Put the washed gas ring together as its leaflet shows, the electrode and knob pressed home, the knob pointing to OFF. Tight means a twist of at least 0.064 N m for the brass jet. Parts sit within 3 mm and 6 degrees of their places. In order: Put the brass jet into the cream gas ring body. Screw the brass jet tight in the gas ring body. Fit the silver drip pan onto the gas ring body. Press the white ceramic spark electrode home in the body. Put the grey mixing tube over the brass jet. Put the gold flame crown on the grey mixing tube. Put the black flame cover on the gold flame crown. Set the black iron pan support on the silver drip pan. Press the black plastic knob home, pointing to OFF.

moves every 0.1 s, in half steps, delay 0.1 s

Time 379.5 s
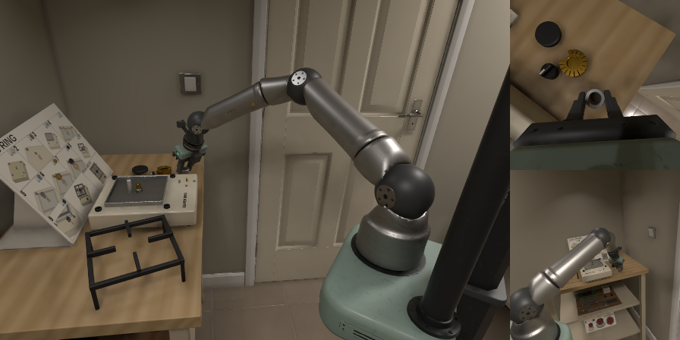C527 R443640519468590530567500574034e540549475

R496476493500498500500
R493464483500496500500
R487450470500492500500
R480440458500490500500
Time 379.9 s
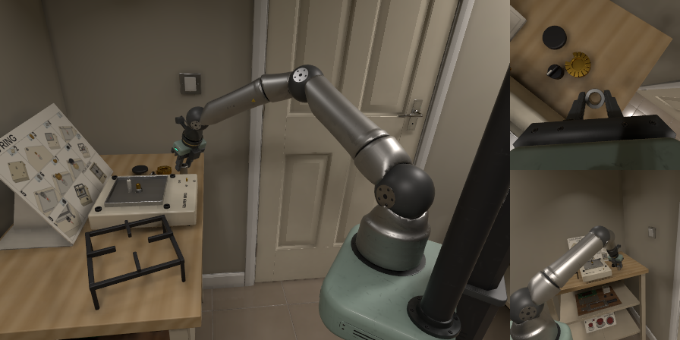C527 R441634516467590529566500575034e541545474

R474434448500488500500
R471432438500486500500
R469436435500486500500
R467444431499486498500
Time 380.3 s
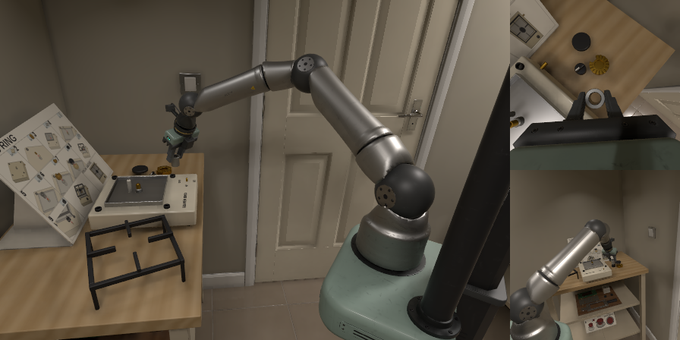C527 R436619504464590526558500581034e541537469

R464460426499486498500
R461476421500486500500
R461490416500484500500
R460500415500484500500
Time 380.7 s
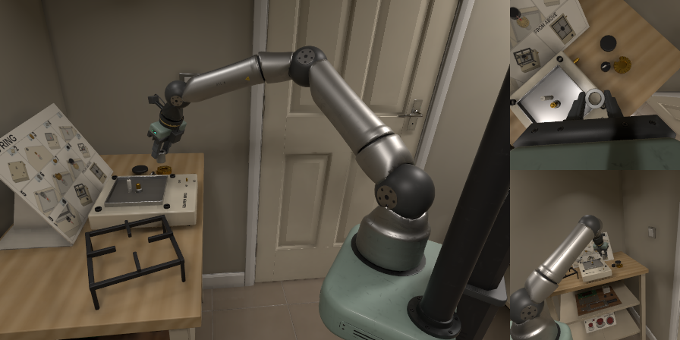C527 R428611487462590522549500587034e536534463

R462504418498488501500
R466506425498490501500
R475508445500490500500
R482510464500492500500
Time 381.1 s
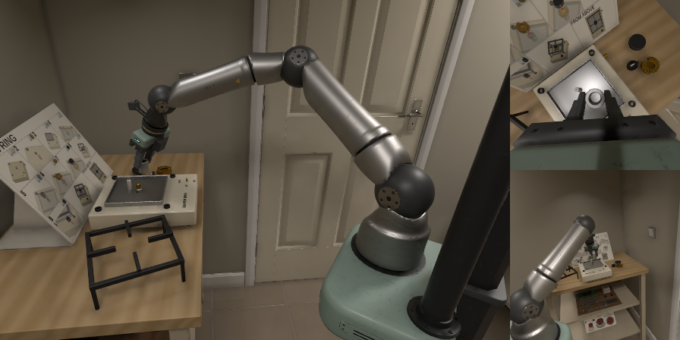C527 R420612469460590517540500592034e530534459

R489508481
R496506493
hold
R500502500
